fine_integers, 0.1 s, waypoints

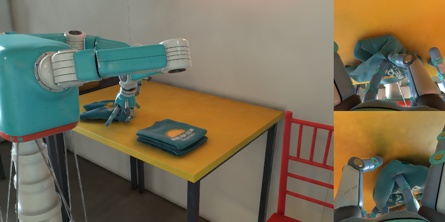R 353 -127 23, 6 36 -93, -14 93 35, 33, tips 0 -23 124, 92 0 112, 0 23 123, -93 0 112. L 455 -44 58, -32 2 -95, 55 -81 -20, 1, tips 0 6 123, 94 0 109, 0 -8 121, -54 0 125. Base. Camera -440 -1147 534, 67 65 -36, 69 -72 -1
35312,-12749,2296,-1863,29985,5600,3316,0,-2343,12353,9212,0,11211,0,2313,12311,-9280,0,11157,45507,-4422,5815,-28416,-9226,4499,73,0,638,12321,9443,0,10907,0,-775,12147,-5368,0,12476,0,0,0

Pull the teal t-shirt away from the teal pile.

35294,-12745,2320,-1886,29954,5594,3267,0,-2356,12355,9605,0,10820,0,2283,12348,-9625,0,10826,45465,-4406,5841,-28410,-9255,4456,7,0,431,12174,9635,0,10724,0,-293,11875,-5361,0,12483,0,0,0
